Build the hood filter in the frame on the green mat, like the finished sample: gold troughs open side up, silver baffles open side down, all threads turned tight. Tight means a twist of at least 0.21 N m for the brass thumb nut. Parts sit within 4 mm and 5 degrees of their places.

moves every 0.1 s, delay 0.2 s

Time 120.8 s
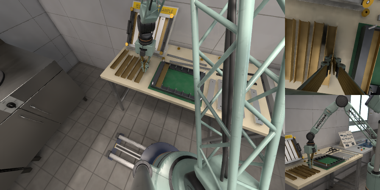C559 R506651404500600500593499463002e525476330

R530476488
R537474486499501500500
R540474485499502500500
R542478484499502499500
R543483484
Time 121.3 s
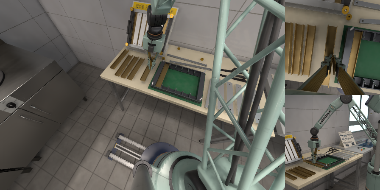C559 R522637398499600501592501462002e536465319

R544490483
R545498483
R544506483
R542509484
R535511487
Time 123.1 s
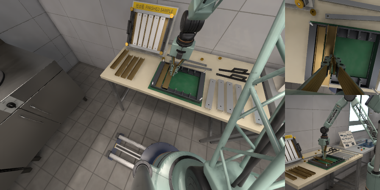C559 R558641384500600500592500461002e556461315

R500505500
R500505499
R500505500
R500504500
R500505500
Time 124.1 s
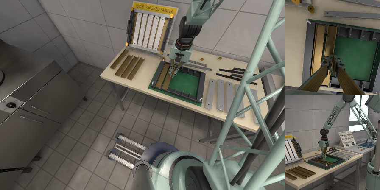C559 R558647384500600500592500461002e556464319

R500505500500500500510
R500504500500500500509
hold
hold
hold
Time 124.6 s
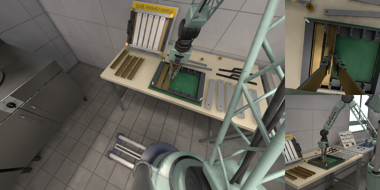C559 R558649384500600500592499461016e556465321

hold
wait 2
R499489500
R496479502500500500503
R483475506
R469480513
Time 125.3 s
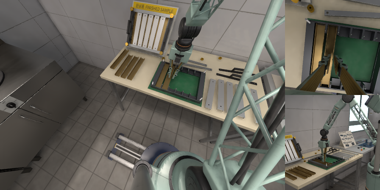C559 R557644385500600500592500461015e555463318

R458485517
R454490519
R452494519500501501500
R452495519500503501500
R452497519
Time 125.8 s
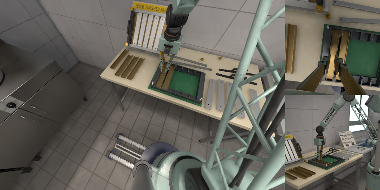C559 R536637393501600500592498461018e543463317

R452500520
R452502519
R452504519
R453506518
R456507518
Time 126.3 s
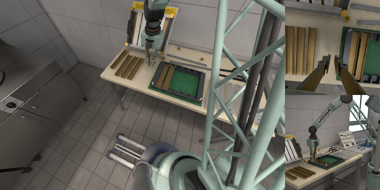C559 R510636403502600499591498459018e529469323

R463509515
R470510512
R481512508
R490512505
R496508502
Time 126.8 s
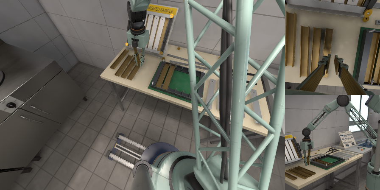C559 R492641411502600499591498459018e518477329

R499503500
hold
hold
R500507500
R501515501
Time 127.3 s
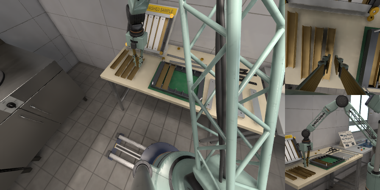C559 R491643411501600500591499459018e518477330

R501518501
R500515501
R499511500
R500509500
R500504499
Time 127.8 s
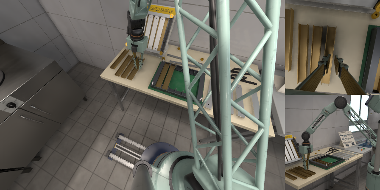C559 R491651411501600499591499459018e517481334

R500501500
hold
R500499500500500500482
R500500500
hold
hold
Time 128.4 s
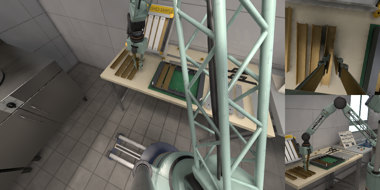C559 R491652411501600500591499459018e517482334

hold
hold
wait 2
R505491498
R512483495
R525478490
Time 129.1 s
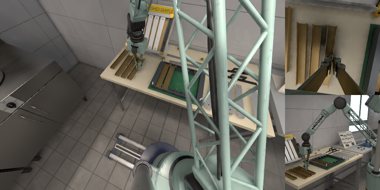C559 R492652411501600499591499459002e517481333

R536481485
R543481483499499500500
R544481482499498500500
R545481482
R545481482
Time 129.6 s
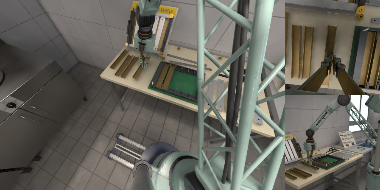C559 R508641404499600501592501460002e530470324

R546484482
R546488481
R547493481
R548498481
R548503480
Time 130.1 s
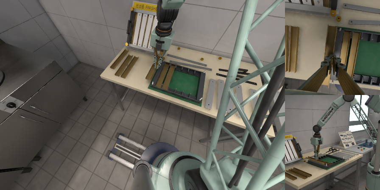C559 R533633394499600501592501461002e544461314

R548506480
R546507481
R544508482
R538509485
R531509488
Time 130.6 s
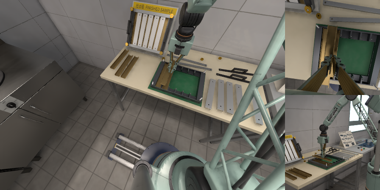C559 R558635384498600500592502461002e558458310

R519510492
R510510496
R504507499
R502503500
hold
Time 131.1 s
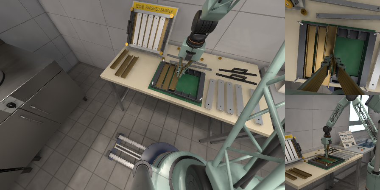C559 R570640379500600500592500460002e563459312

R500500500
hold
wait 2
R500501500
R500503500
R500504500
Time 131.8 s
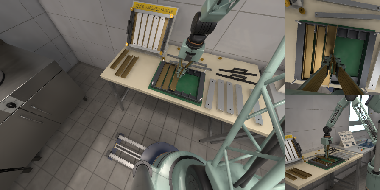C559 R570641379500600499592500461002e563460312

R500504500
R500505500
R500506500
R500505500
R500505499
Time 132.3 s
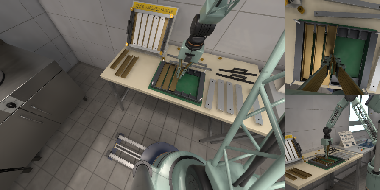C559 R570644379500600499592500460002e563461314

R500505499
R500505500
R500505500
R500505500
R499505500
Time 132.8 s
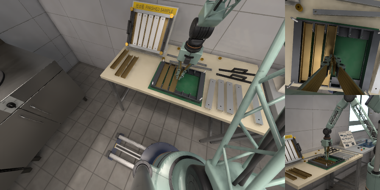C559 R570647379500600499592500460002e563463317

R499505500501499500510
R500504500501499500509
R501501500500500500500
hold
hold
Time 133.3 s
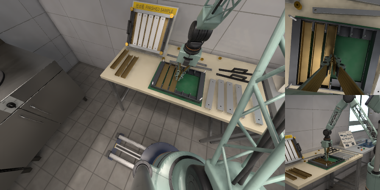C559 R570649379500600500592500461015e563464318

hold
R498489500
R495478501500500500503
R481475507
R466481515
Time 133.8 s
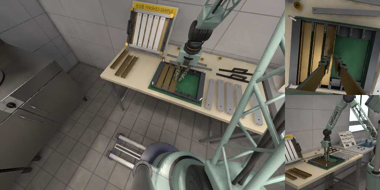C559 R570646379500600500592500461015e562461314

R454486518
R451488518
R450492520500498501500
R450494521
R449495520500498502500
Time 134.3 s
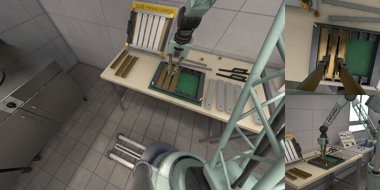C559 R549637387502600500592498461018e549460314

R449497520
R449498520
R449500520
R449502521
R450503521
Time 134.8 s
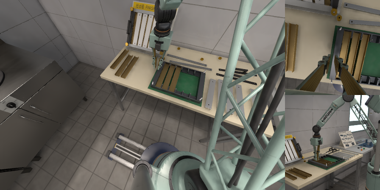C559 R522634398502600499593498463018e534465319

R450504520
R450506520
R450508520
R452509519
R459510516
